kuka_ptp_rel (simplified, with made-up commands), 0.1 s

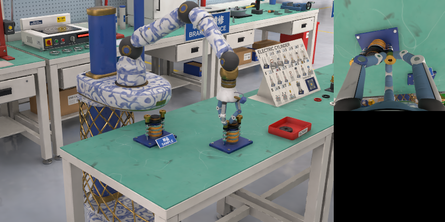R joints -28 52 -36 82 33 57 113, 605 57 123, 0 0 -100, -62 -78 0, 20, tips 0 -16 145, 17 8 146, -18 8 146. Torso joints 580. Base. Camera 1769 -1374 848, -68 64 -35, 68 73 1

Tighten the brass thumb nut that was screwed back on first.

PTP_REL {A1 -0.25, A2 0.37, A3 -0.72, A4 -0.26, A5 0.70, A6 0.60, A7 3.39}
GRIP(5.6)
